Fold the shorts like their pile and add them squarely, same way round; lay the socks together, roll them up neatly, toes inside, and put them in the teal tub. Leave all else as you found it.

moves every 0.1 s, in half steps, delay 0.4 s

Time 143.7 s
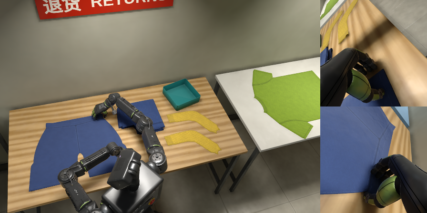C550 R421912565495599509404498472044t515519624i521579625m504577625r488575622l472576609e500867520 L480913476500600500405500469047t515487625i521426625m504424625r487427622l472425609e399867424

R504506499t501510498i500492499r500498500l500498500 Lt501493500i500501500m500501500r500502500l500503500
R504506499t501508499i500492500m500496500r500498500l500498500 Lt501495500i500499500m500502500r500497500l500497500
Rt500504499m500497500r500498500l500497500 Lt501493499i500503499m500501500r500504500l500504500
Rt499500500i500495500r500497500l500497500 Lt501496500i500499500r500498500l500497500
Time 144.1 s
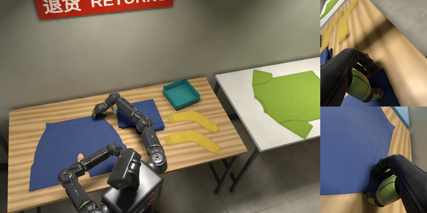C550 R421912565495599509404498472039t515523624i521578625m504576625r487573622l472575609e500867520 L480913476500600500405500469044t514485624i521428625m504425625r487429622l472427609e399867424

Rt499498501m500498500r500497500l500497500 Lt501493499i500502500r500504500l500504500
Rt499496501i500497500m500499500r500499500l500499500 Lt501496501i500500501m500502501r500499500l500499500
Rt500493501i500498500m500500501r500502500l500502500 Lt501492499i500502500m500501500r500503500l500503500
Rt500491501m500501500r500504500l501504500 Lt501499500i500499500m500499500r500499500l500499500
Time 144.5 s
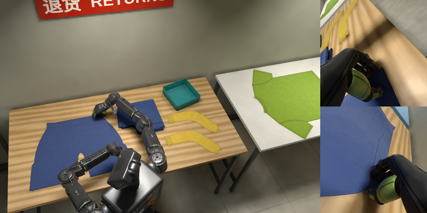C550 R420912565495599509404498472024t516533622i521574625m504571625r488570622l472572609e500867520 L480913476500600500405500469040t514483624i521428625m504427625r487428622l472427609e399868424

Rt500495501i500497500m500499500r500502500l501502500 Lt501492499i500504499m500502499r500504500l500504500
Rt500502500i500499500r500497500l500497500 Lt502486497i500507498m500504499r500504500
Rt500509499i500497500m500498500 Lt503478495i500511498m500506499
Rt501514497i500494499m500497499 Lt503480495i500509498m500505499l501502500
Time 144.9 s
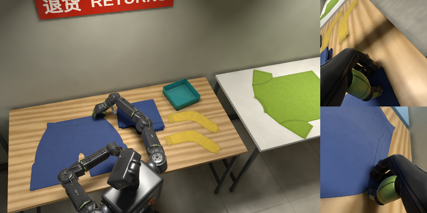C550 R420912565495599509404498472027t515530623i521572625m504570625r488568622l472570609e500867520 L480913476500600500405500469037t514480624i521430625m504428625r487430622l472428610e399868424

Rt501510498 L502504498t502489497i500505499r500502500l501503500
Rt500504499r500499500l500498500 Lt501498500i500501500m500503500r500503500l500504500
Rt500498501i500498500m500499500r500498500 Lt500503502i500499502m500502501r500504500
Rt499496502i500500501m500500501 L499504496t500505503i500498502m500501501l500503500
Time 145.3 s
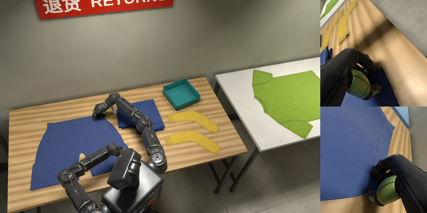C550 R421912565495599509404498472028t515528623i521572625m504569625r488568622l472570609e500867520 L480913477500600500405500469021t515469622i521436624m504431624r487434622l472432610e399868424

Rt500495502 Lt500505502r500503500
Rt500496501r500499500l500498500 Li500498501m500501500r500503500l500503500
Rm500499500r500498500 Lm500502500r500503500
Rt500497500r500499500l501500500 Lt500505502i500497501m500501500r500499500l500499500
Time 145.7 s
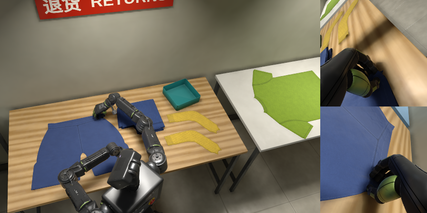C550 R421912565495599509404498472017t516536622i521569624m504567624r488566622l472568609e500867520 L481913477501600501405501469010t515463621i521441623m504434624r487437622l472436610e399868424

Rt500495501i500499500m500501500r500502500l501503500 L500504498t500508502i500494501m500498500r500495500l500494500
Rt500494501r500504500l500504500 Lt500509502i500492501m500497500r500492500l501492500
Rt500494501i500499500r500504500 Lt501509502i500492501r500493500l500493500
Rt500494501l500502500 Lt501509502i500494501
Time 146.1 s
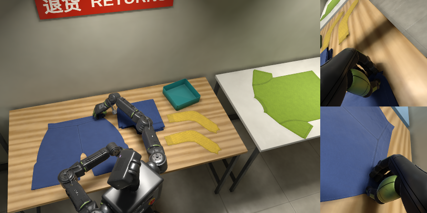C550 R421912565495599509404498472020t515532623i521569625m504567625r488564622l472566609e500867520 L481913477501600501405501469012t515465622i521441624m504435625r487441622l472439610e399868424

R504506499t500498501i500497501m500499501r500499500l500499500 Li501497501m500501500r500500499l500500499
Rt500504500i500499500m500499500r500496500l500496500 Lt501508502r500501500l500501500
Rt501510498i500496499m500498499 L497506497t501508502l500501500
Rt501513497i499494498m500496499r500496500l500496500 L497504497
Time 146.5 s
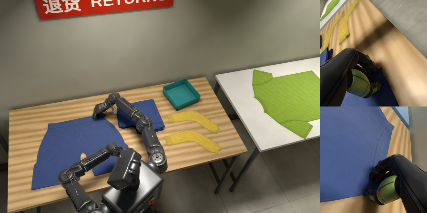C550 R421912565495599509404498472024t515529624i521569625m504567625r488567622l472569609e500867520 L481913477501600501405501469019t514468623i521435625m504433625r487433622l473431610e399868424

Lt501504501r500503500l500503500
Rt501508498i500494499 Lt501496499i499504499m500501500r500506500l500505500
R504506499i500495499m500498499r500498500l500498500 Lt501489497i499507498m500502499l500505500
Rt500501500i500496500m500499500 Lt502486496i499509498m500503499
Rm500499500r500498500l500498500 Lt502486496i500507498m500504499
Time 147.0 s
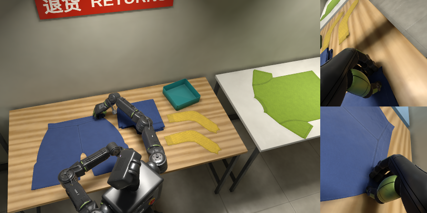C550 R421912565496599509404498472015t515536623i521567625m504565624r488564622l472566609e500867520 L481913477501600501405501469023t515471624i522432626m504434625r487433622l472431609e399868424

Rm500499500 Lt502485495i500508498m500505499l500501500
Rr500498500l500498500 L500504498t502488496r500501500l500501500
Rt499499500m500499500 Lt501493498m500503499r500502500l500502500
Rt499498501i500499500 Lt501496499i500503500m500502500r500503500l500502500
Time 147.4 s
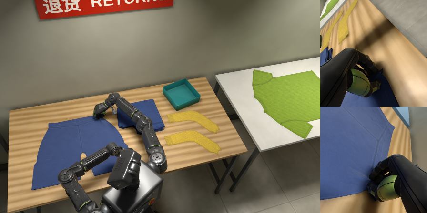C550 R420912565496599509404498472006t516542621i521564624m504562624r488561622l472563609e500867520 L480913476500600500405501469012t515464622i521438624m504435624r487439622l472436609e399868424

R504508499t499497501m500500501 Lt501499500i500502500l500502500
Rt500499501 L500506498t501500500l500502500
Rt500504499i500496499m500498500 Lr500502500
Rt501508498i500494499m500497499r500499500l500499500 L499504496t501498500m500502500
R504506499t501512496i500492498m500496499 Lt502492497i500505498m500503499
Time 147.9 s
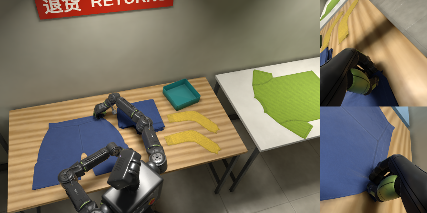C550 R421912565495599509404498472008t516539622i521563625m504561624r488559622l472561609e500867520 L480913477501600500405501469003t515457621i521442624m504438624r487441622l472439609e399868424

Rt501514494i500491497m500496498 Lt502487495i500507497m500504498
Rt501515493i499489496m500495498r500498500l501498500 Lt503483493i499510497m500506498l500501500
Rt502518492i499488496m500494498 Lt503481492i499511497
Rt502521490i499486496m501493498 Lt503480490i499513495m501507497
R504508499t503521489i500486495 L500506498t504478490i500514495m501508497r500502499l500502500
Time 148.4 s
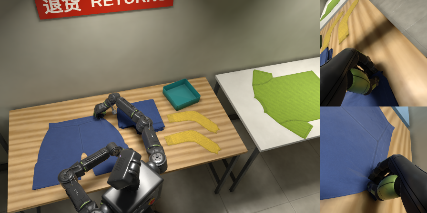C550 R421912565496599509404498472001t516544622i521560624m504559624r488558622l472560609e500867520 L480913477501600501405501469001t515457621i521442624m504440624r487443622l472441609e399868424

Rt503522488i500484494m501492497r500499500l500499500 Lt504478489
R504508499t503523488
R504506499r500499500 L501504496t503478489i498515494m500509497r500502500
Rr500499500l500499500
Lt503477489l501501500
Rm500492497 Li500516494
Lm501509496
Lr500501500l500501500
Lt504477488r500502500
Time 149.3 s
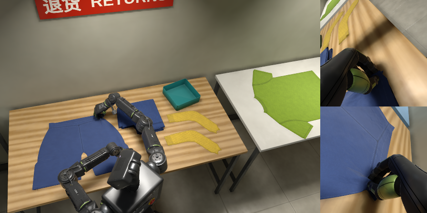C550 R421912565496599509404498472000t517544622i522560625m505558624r488555622l473557609e500867520 L481913477501600500405501469000t515456621i520442625m503441625r487445622l472443609e399868424

Li498517493
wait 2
R503502497 L497498497
R502496498502500498500 L497490497500500500500
R501492496 L497484497
R499486496503500497500 L495478497
R497482497i498484494 L495474495502500498500
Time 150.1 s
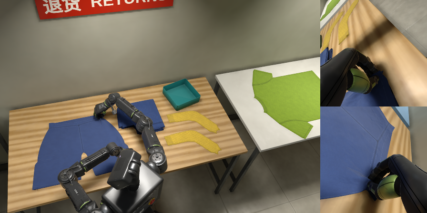C550 R421912565496599509404498472000t517544622i522560625m504558625r488555622l473556609e500867520 L481913476501600500405501469000t515456622i520442625m504441625r487446622l473445609e399868424

R495478495 L492472493
R496480493504500499500t502524488 L490472494e491482496
R497480495r500499500 L491472496t504476488e491470498
R497480497504500499500i500483494m500492497 L491472496500500498500e491466498
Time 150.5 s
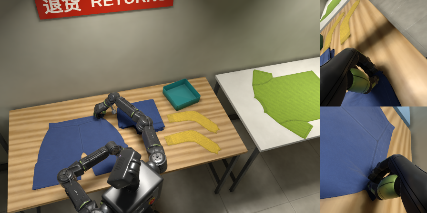C550 R421911565497599511404500472000t517544622i522560625m504558625r488555622l473556609e500866520 L480910477501600501405501469000t515456622i520442625m504442625r487447622l473445609e398867424

R495480495l500499500 L489472494e486472491
R492482493502500500500 L484470493m501509496
R492480493504500499500t503525487i499482493m501492496r500499500 L482468492502500498500l500501500
R495482495503500497500l500499500 L480468492
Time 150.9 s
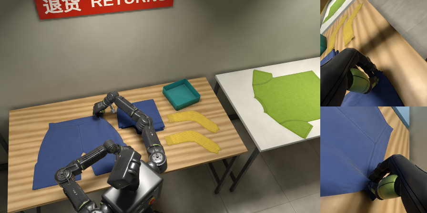C550 R420907565498599513404501472000t516544622i520560625m504557625r488554622l473556609e500865521 L478904476502600501405502469000t515456622i520442625m504442625r487447622l473445609e396863423

R495482495 L477466491502500498500
R492482493504500499500 L473464489502500498500
R492480493504500499500 L469464488
R492480493503500497500 L466464487500500498500
